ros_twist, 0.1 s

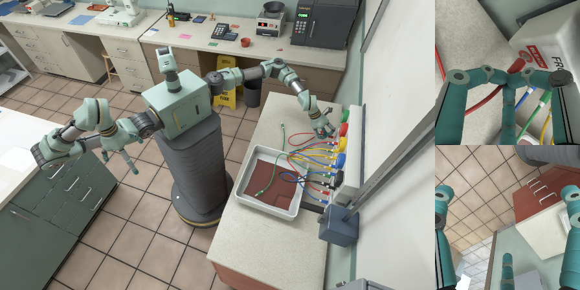R 216 -345 441, 0 0 -100, 57 82 0, 142, tips 0 -82 147, 71 41 147, -71 41 147. L 556 568 107, 55 22 -80, 75 29 59, 2, tips 0 9 130, 9 -3 134, -8 -2 134. Base. Camera 852 -349 1132, -51 33 -79, 63 77 -8

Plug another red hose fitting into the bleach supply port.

right_twist: {linear: {x: 0.005, y: 0.001, z: 0.000}, angular: {x: 0.00, y: 0.00, z: 0.00}}
right_gripper: {position: 0.142}
right_thumb: {thumb_x: 0.000, thumb_y: 0.000, thumb_z: 0.000}
right_index: {index_x: 0.000, index_y: 0.000, index_z: 0.000}
right_middle: {middle_x: 0.000, middle_y: 0.000, middle_z: 0.000}
left_twist: {linear: {x: 0.000, y: 0.000, z: 0.000}, angular: {x: 0.00, y: 0.00, z: 0.00}}
left_gripper: {position: 0.000}
left_thumb: {thumb_x: 0.000, thumb_y: 0.000, thumb_z: 0.000}
left_index: {index_x: 0.000, index_y: 0.000, index_z: 0.000}
left_middle: {middle_x: 0.000, middle_y: 0.000, middle_z: 0.000}
cmd_vel: {linear: {x: 0.000, y: 0.000}, angular: {z: 0.00}}
